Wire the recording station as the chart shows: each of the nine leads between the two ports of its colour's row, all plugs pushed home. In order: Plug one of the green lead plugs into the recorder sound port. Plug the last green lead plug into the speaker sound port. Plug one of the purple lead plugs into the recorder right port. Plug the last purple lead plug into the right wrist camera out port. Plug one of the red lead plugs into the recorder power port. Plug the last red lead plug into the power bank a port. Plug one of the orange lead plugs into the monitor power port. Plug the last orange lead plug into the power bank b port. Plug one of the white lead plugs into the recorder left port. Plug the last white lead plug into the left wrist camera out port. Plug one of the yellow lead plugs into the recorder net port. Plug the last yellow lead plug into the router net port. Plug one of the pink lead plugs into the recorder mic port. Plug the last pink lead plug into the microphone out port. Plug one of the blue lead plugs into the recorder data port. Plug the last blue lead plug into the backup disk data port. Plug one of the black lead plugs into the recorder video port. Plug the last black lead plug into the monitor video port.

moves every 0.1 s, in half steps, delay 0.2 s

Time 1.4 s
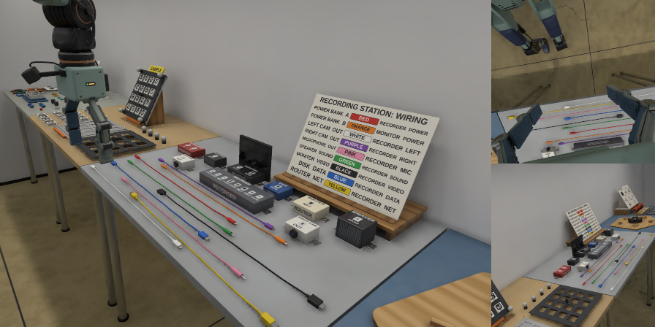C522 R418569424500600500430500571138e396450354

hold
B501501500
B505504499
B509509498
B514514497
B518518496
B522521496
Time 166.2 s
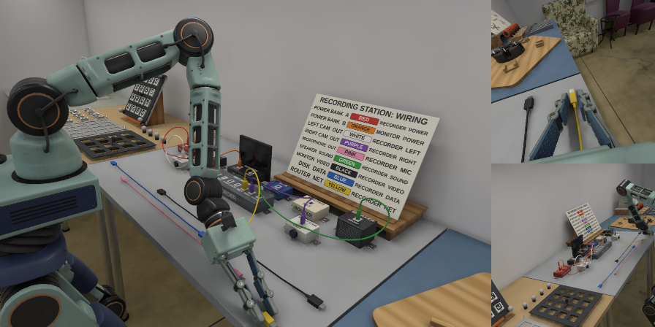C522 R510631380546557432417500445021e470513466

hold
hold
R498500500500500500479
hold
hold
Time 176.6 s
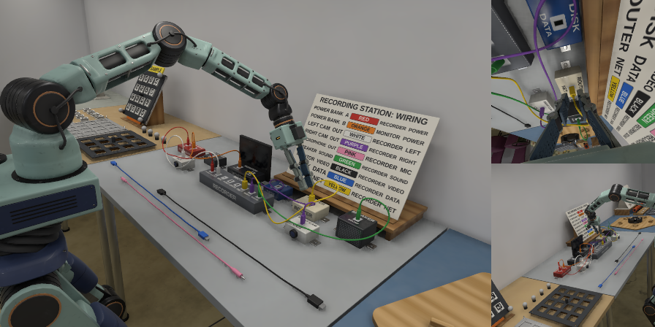C522 R549608490536586465571499570022e447511494

R483434490516448523500
R475448473513446526500
R467468461511446526500
R462484454509446527500
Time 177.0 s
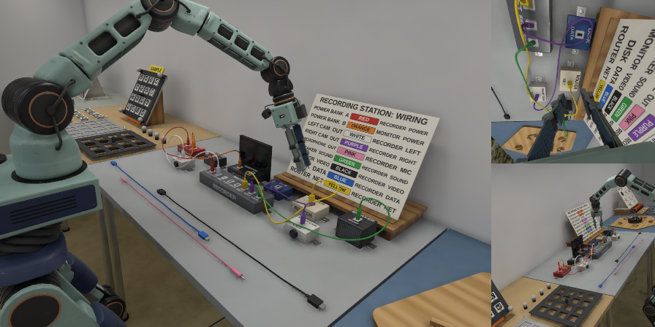C522 R544593489531594487539500592049e447489477

R461494452505446530500
R461498450503446530500
R463502452499446529500
R463504452497446530500
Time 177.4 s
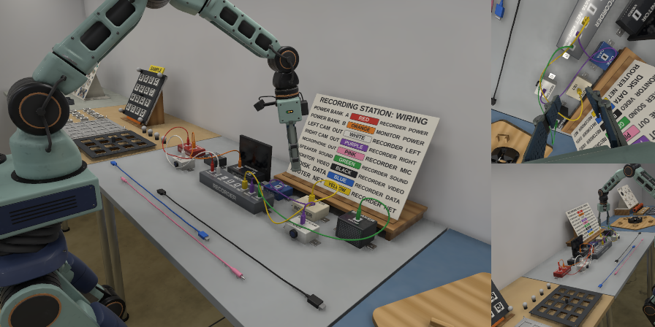C522 R536591478514599500498500600060e451481459

R463506452493444529500
R463506452490446527500
R464506455488446526500
R466508455485446524500
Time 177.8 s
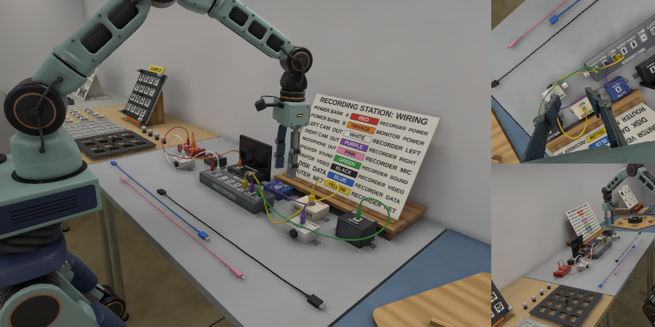C522 R528592468494600497457500590060e456483452

R466508453483446523500
R467506452481448521500
R466508453478446518500
R467510452477446514500
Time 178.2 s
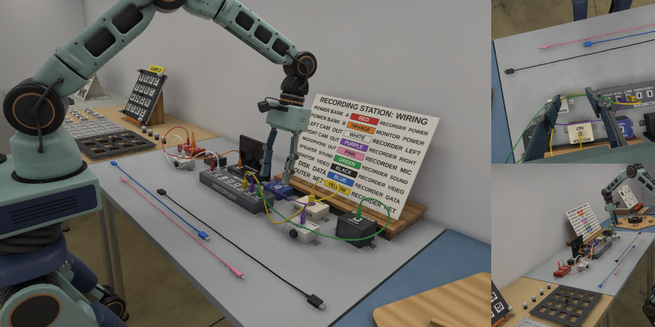C522 R521593457482596479424500565060e458486452

R466510453474446513500
R467512452472444511500
R467512452473444507500
R467514452472446505500
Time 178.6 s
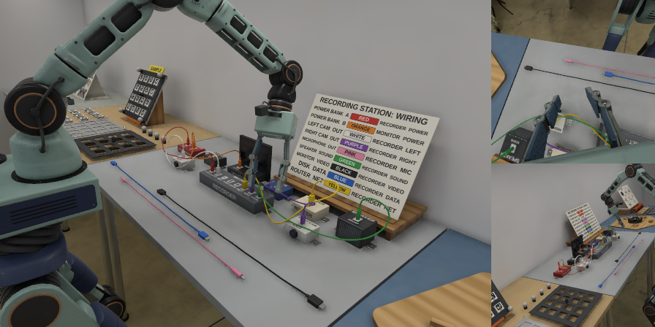C522 R513596447487588455404500528060e455484456

R467516452471448501500
R467520451471446499500
R467524451472446495500
R467528449473446492500
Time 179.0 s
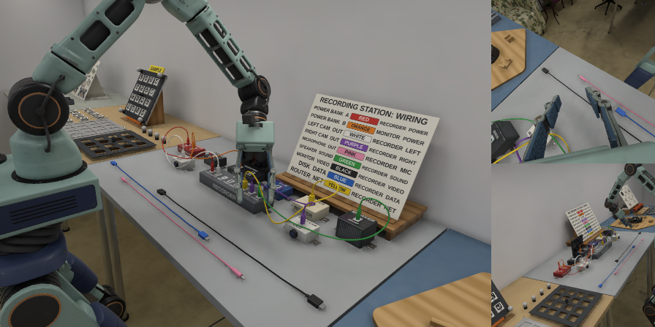C522 R506599436509576436401500486060e447479462

R467536451475448490500
R466544453476450487500e464546602
R468548463483460490500e471566606
R472546472490472492500e491568581
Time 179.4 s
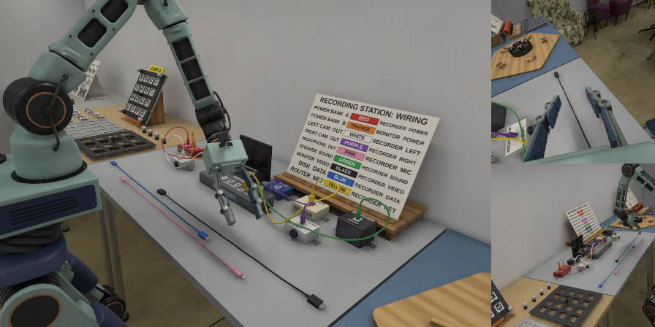C522 R499608424540562433414500449060e439483478

R480542476495486495500e510556547
R485536483e516540523
R492522492e512522507
R495512495e507510502
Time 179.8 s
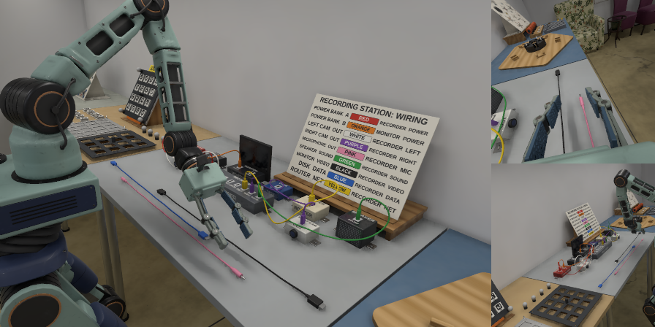C522 R494616419551557435422500438060e439495490

Re502504501
hold
hold
hold
hold
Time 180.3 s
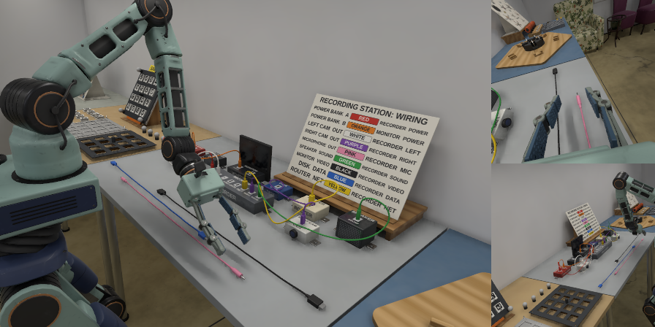C522 R493618418551557435421500438060e440497490

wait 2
R502510493500500500460
R505522486502500500460
R506530482502498500460
R506532482500498500467
R505536486
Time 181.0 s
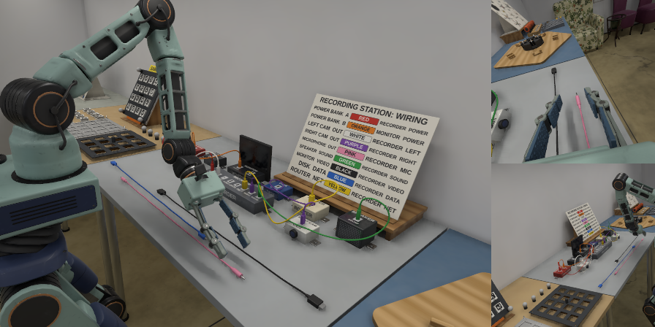C522 R494621416551557436421500438044e444501490

R503536489
R502528491
R503518495502498500500
R501510498
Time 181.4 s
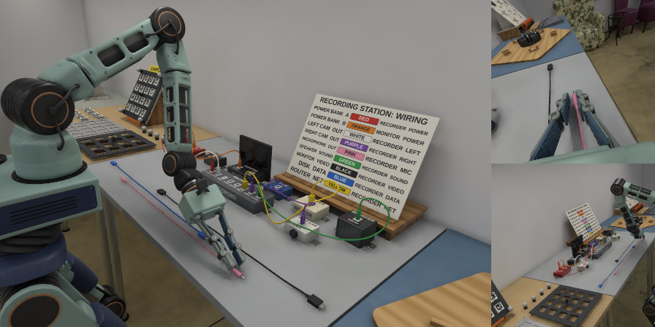C522 R495629413551557436422500438017e449509491

R500506500
hold
hold
R500502502500500500483
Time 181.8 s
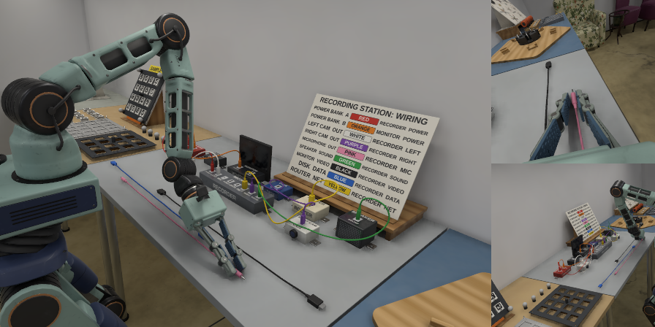C522 R495631412552557436422501437017e450510490

hold
hold
R500500500
hold
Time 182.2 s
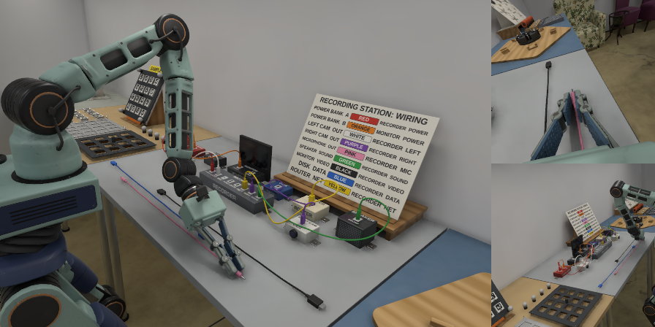C522 R495631412552557436422500437010e450511491

hold
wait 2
R500480502
R500456506500500502500
R500432515508504506500
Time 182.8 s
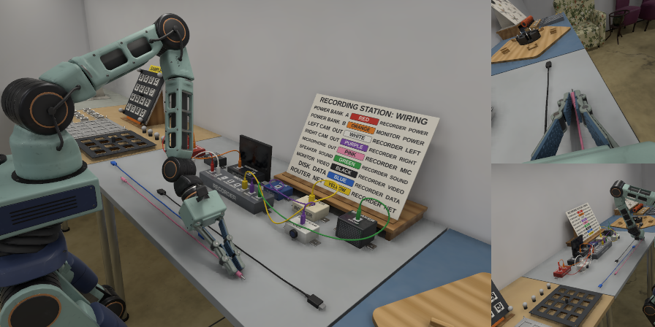C522 R495630413552557436422501437009e449509490

R498416523513506511500e435386465
R496414540518508514500e422380452
R493424555520508516500e430386427
R495432569523508519500e447394394
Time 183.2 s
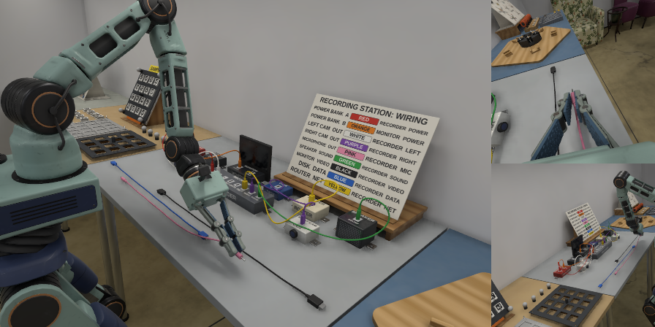C522 R494615417546565440421500439009e437485482

R491438581528510522500
R490442593533512525500
R492452599535512524500
R493460605537510524500
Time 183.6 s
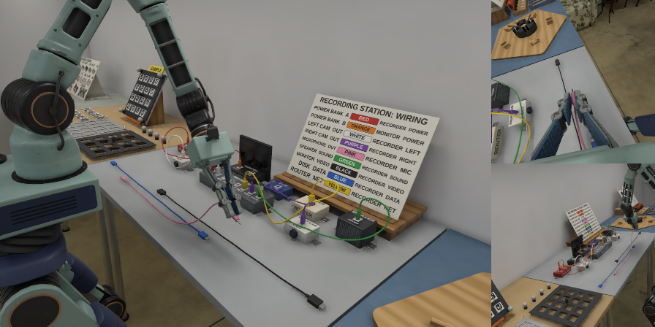C522 R493600434533581452417501444010e426465458

R492466607539510525500
R492470609539510525500
R493472611541510523500
R491476614542510520500
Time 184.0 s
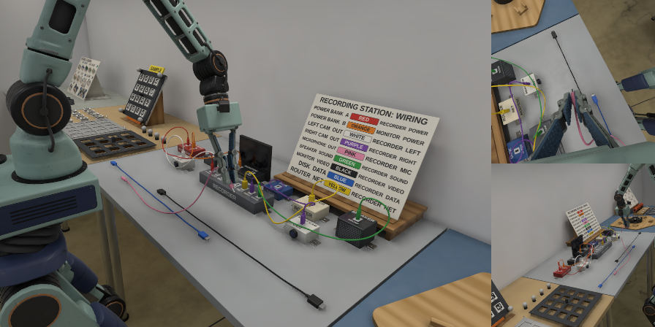C522 R491590457515596474413501451009e425462448

R491478614542512520500
R493480613542510520500
R493482613542510518500
R492486615541510516500
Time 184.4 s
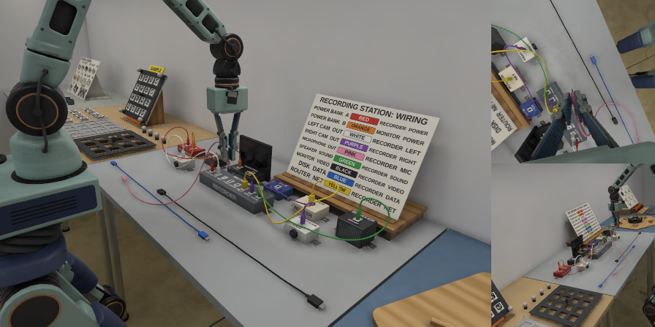C522 R490584481499600503409501458009e429463446

R492492617541510516500
R494508615539510515500
R495530611536510514500
R496562581534508512500
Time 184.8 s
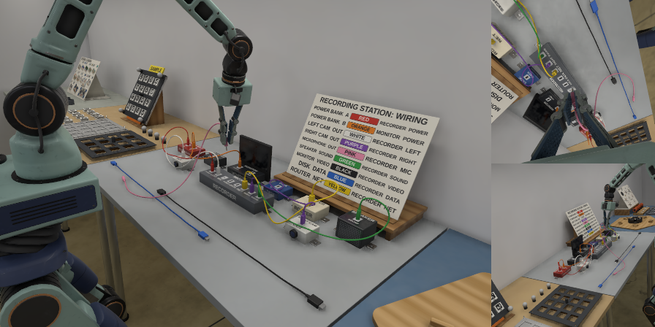C522 R488582506489594532406501465009e436467446

R497598538532508511500
R498604509522506507500
R500590500511504503500e561552489
R498568500
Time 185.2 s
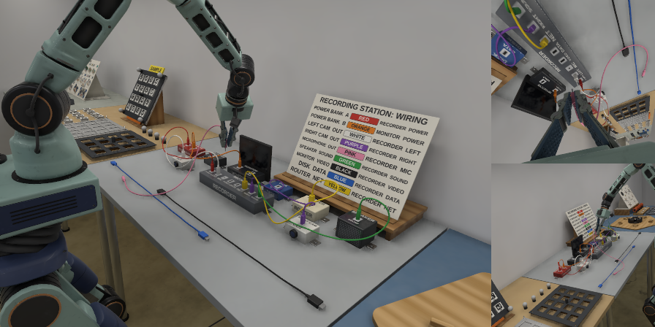C522 R487597520484583553405500470009e453478443

R496550501
R500530498
R500518500
R500508500
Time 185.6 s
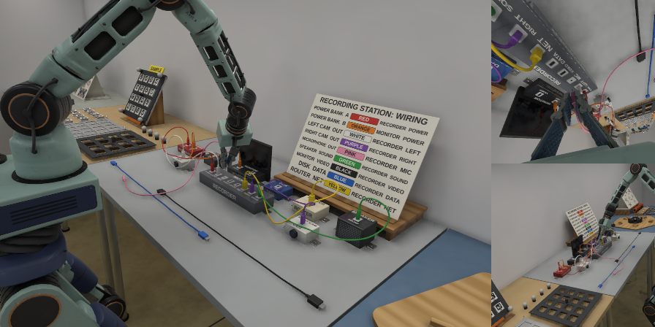C522 R487611520483582555404500471009e460485443

hold
hold
hold
hold
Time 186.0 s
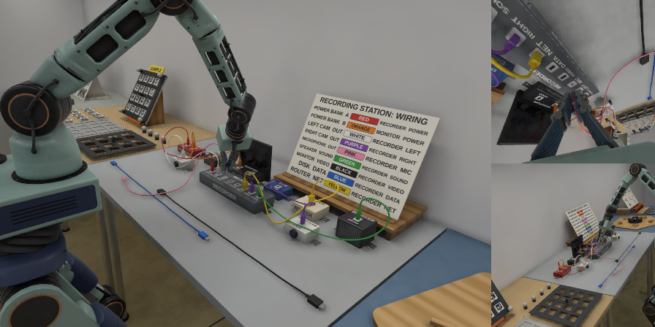C522 R487612520484582555404500471009e460486444

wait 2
R498508500
R496516499498500500500
R498516499
R500510500
R500508500
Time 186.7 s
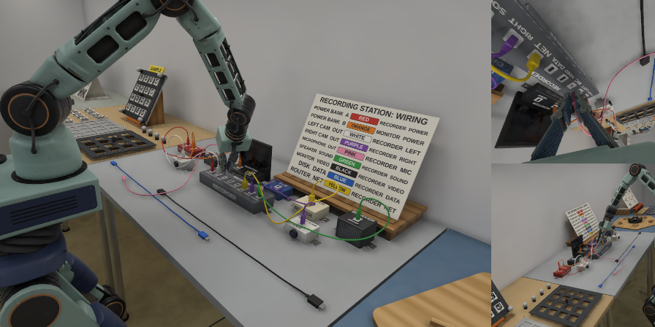C522 R487614520483582554404499471009e461487444

R500510500
R500512500
R500512500
R500510498
